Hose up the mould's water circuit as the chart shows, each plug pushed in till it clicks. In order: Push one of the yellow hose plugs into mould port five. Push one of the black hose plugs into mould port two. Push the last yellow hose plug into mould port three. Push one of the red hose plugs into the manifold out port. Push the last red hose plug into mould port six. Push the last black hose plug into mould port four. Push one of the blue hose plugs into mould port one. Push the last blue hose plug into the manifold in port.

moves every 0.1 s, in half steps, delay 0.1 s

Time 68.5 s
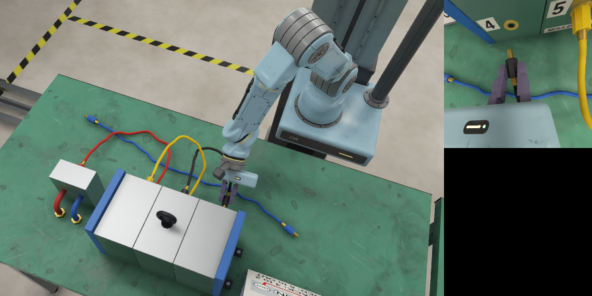C559 R516755357478566428405501531017e554645404

R491500482
R497500495500502500500
R500500500
hold
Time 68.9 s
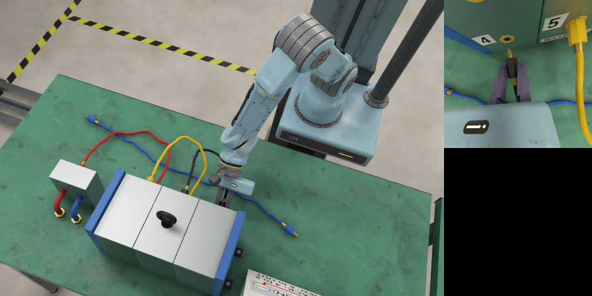C559 R514755354475566429406501534017e554646401

hold
hold
R498502490
R497504478
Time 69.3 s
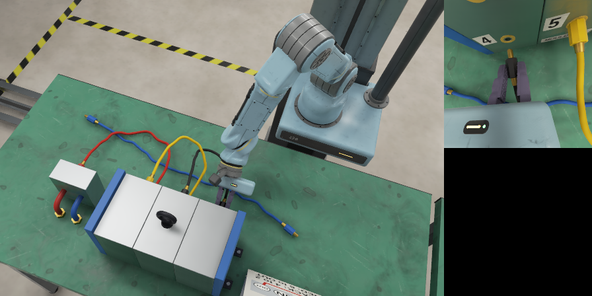C559 R514755354475566429406501534017e555646401

R496504474
R494500477
R493500479
R493500479
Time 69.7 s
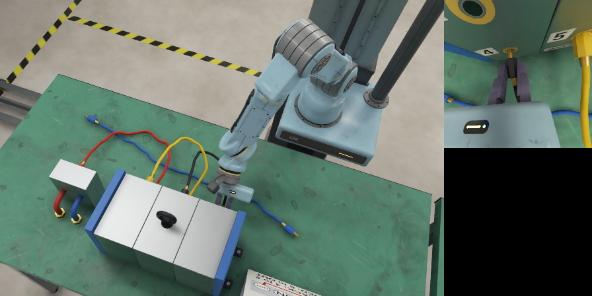C559 R513756348475566429406501534017e555648399

R492500475
R491500473
hold
hold
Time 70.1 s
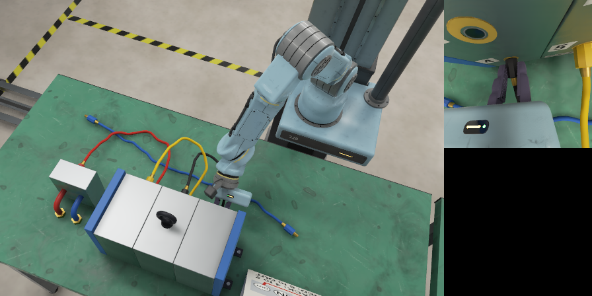C559 R511756346476567430406501534017e555649398

R499500494
R503500503
R503500505
hold
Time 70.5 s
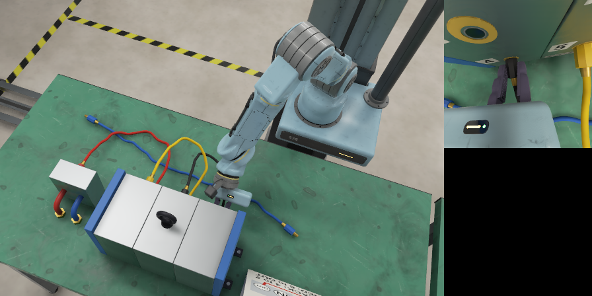C559 R512756346475566429406501534017e555648398

hold
R500498500500500500500
hold
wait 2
R500500500500500500515
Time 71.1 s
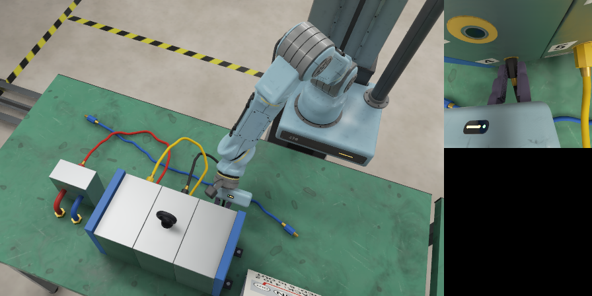C559 R512756346475566429406501534017e555648397

R500500500498500500513
hold
R502500501500500500500
hold
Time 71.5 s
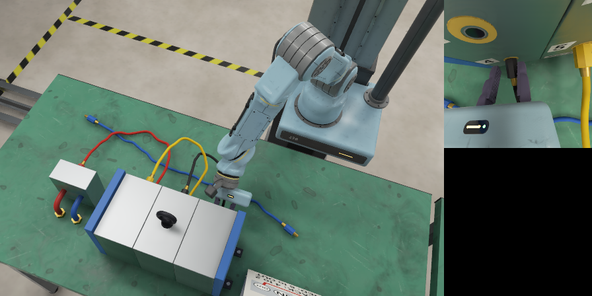C559 R511755346474566429406501534030e555649397

hold
R506480515500498500500
R512458532500494500500
R531440535498482500500
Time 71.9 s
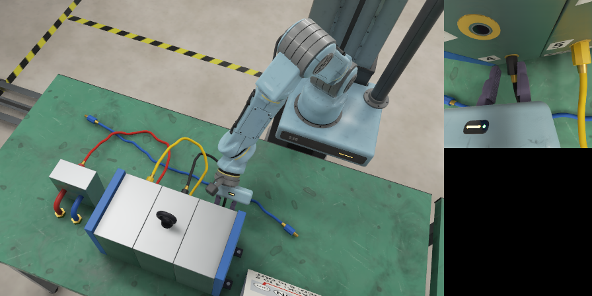C559 R512754347475566429406501534030e556647399

R550440527498466499504
R557454513496454499500
R557470504496448499500
R559486498496444499500
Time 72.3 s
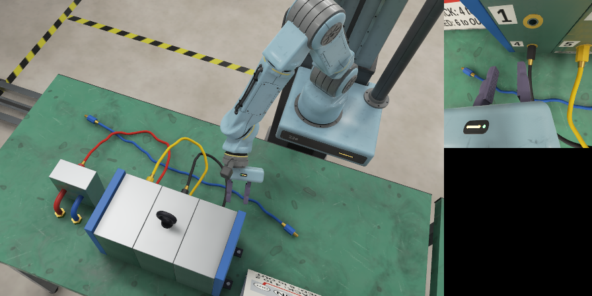C559 R523742353495564423400501507034e559638411

R561492497496444499500
R564502490496444499500
R569512481495444497503
R572524474495444497503
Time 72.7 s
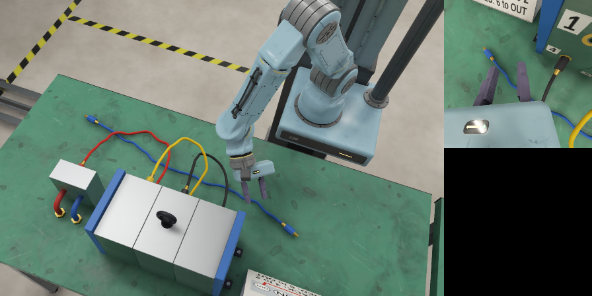C559 R535740352523562425404500471034e557639412

R569530472495446497503
R555530474497454497495
R538522478498464499500
R527516485498474499500
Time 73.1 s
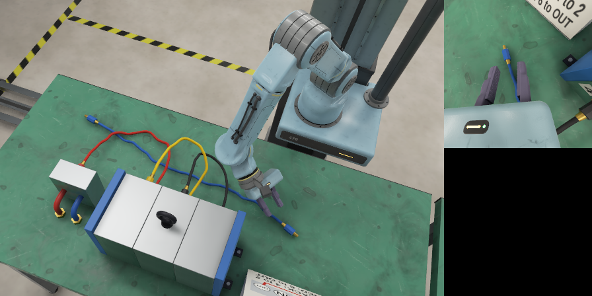C559 R550747345553559439424501434032e553646403

R518512489500482498500
R509508494
hold
R500500500500500500500
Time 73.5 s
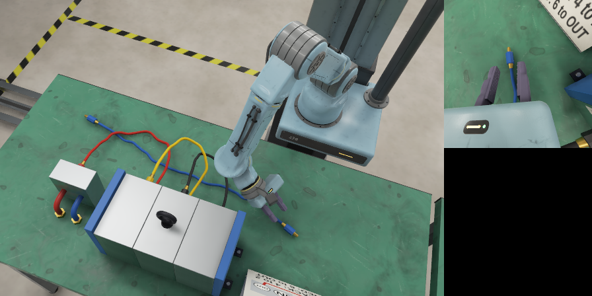C559 R553749343560558445432501426032e552649399

hold
R502502500
R515510494
R530524488
R539540484
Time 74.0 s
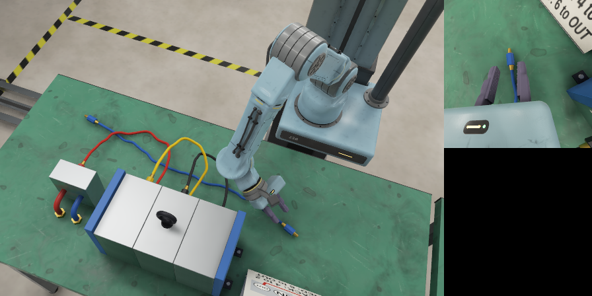C559 R555751342560558446432501426032e552650398

R539552484
R528552489500498500500
R517546496
R508534498
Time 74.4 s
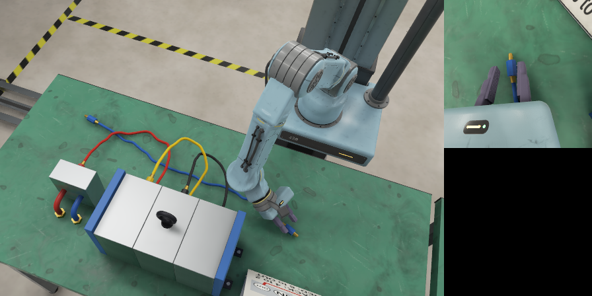C559 R562761339561558446433501426032e551656392

R504522499500500500468
R502510501
R503502505
hold
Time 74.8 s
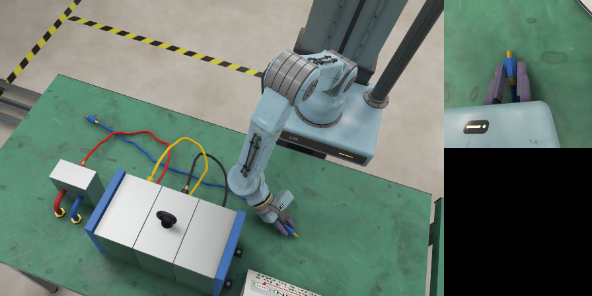C559 R563765339561558446433501426018e549660389

hold
hold
R500500500
hold
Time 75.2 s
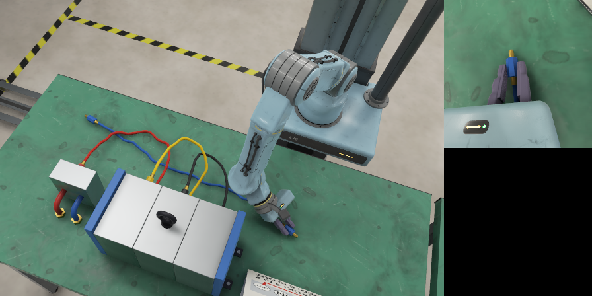C559 R564765339561558446433501426017e549660389

hold
R498476500500504500500
R495450503500510500500
R484424510500520500500
R469408518500530500500
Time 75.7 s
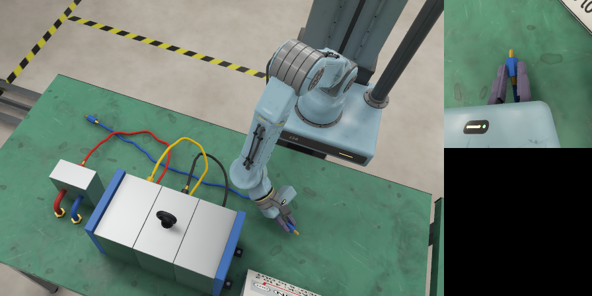C559 R563760340559558444430501428017e551655392

R454408530500540500500
R443422537500544500500
R437440536500544500500
R433450537500546500500
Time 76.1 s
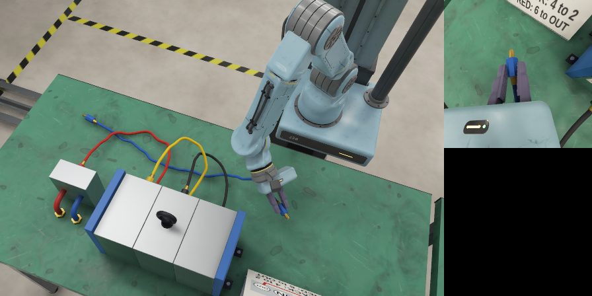C559 R554741346541558430413501450017e559640408

R433462535500546500500
R433474529500546500500
R434484525500548502500
R433492521500548502500
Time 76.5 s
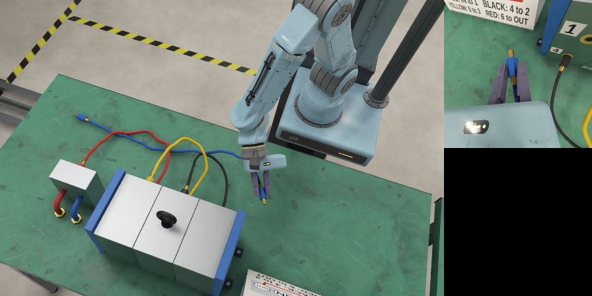C559 R538732354511558419401501487017e564633418

R432500515500546500500
R432510509500544500500
R435514497500538502500
R443518487502530501500
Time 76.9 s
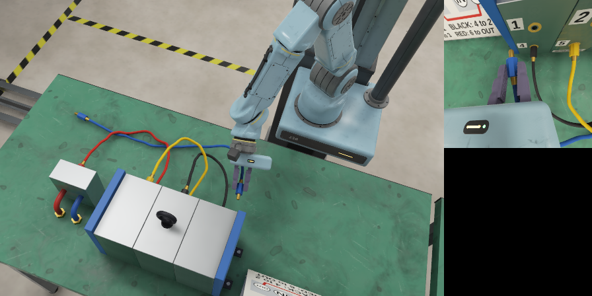C559 R523733357483558420402501521017e565632419

R456516482502518500500
R471514482500510500500
R485506489
hold
